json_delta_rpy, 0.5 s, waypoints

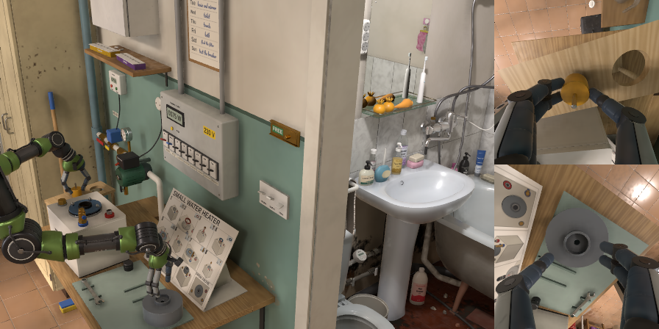R 506 -406 124, 0 0 -100, -93 -37 0, 68, tips 0 -43 146, 12 42 147, -12 42 147. L 648 319 183, 0 0 -100, 92 -40 0, 33, tips 0 25 144, 12 -26 147, -12 -25 146. Base. Camera -408 -1610 1207, 68 62 -40, 67 -74 1

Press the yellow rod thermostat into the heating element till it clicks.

{"right": {"position": {"x": -0.2, "y": -0.4, "z": -0.3}, "rotation": {"roll": -0.6, "pitch": -0.4, "yaw": -0.3}, "thumb": {"thumb_x": 0.0, "thumb_y": -0.2, "thumb_z": 0.0}, "index": {"index_x": 0.0, "index_y": 0.3, "index_z": 0.0}, "middle": {"middle_x": 0.0, "middle_y": 0.3, "middle_z": 0.0}}, "left": {"position": {"x": 0.1, "y": 0.5, "z": 53.5}, "rotation": {"roll": 0.1, "pitch": -0.1, "yaw": -0.4}, "grip": 0.14, "thumb": {"thumb_x": 0.0, "thumb_y": -19.8, "thumb_z": -6.9}, "index": {"index_x": 0.0, "index_y": 19.1, "index_z": -5.9}, "middle": {"middle_x": 0.0, "middle_y": 17.1, "middle_z": -5.0}}, "base": {"forward": 0.1, "left": -0.2, "turn_left": 0.0}}
